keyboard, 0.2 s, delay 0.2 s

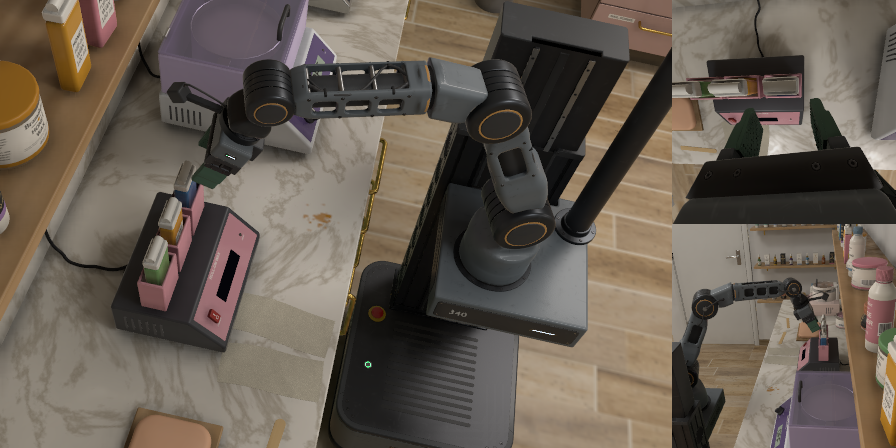R -88 965 774, -46 89 3, 5 0 100, 60. Camera 2097, 9 82 57, 99 -12 0

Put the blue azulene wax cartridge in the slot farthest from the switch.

> d14 r4 w1 z34
